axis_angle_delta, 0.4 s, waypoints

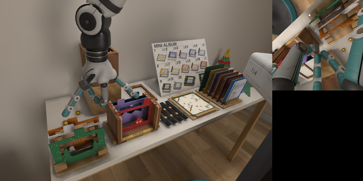R 596 -16 179, 0 -2 -100, 61 -79 1, 13, tips 0 -14 146, 113 -37 129, 9 12 146, -9 12 147, -113 -37 129. Camera 422 385 486, 12 -85 -52, -98 -17 5

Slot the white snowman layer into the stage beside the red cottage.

position: 5.6 7.6 -0.8; rotation: 0.90 0.43 -0.05 0.7; thumb: 0.0 0.0 0.0; index: 0.0 0.0 0.0; middle: 0.0 0.1 0.0; ring: 0.0 0.0 0.0; little: 0.0 0.0 0.0
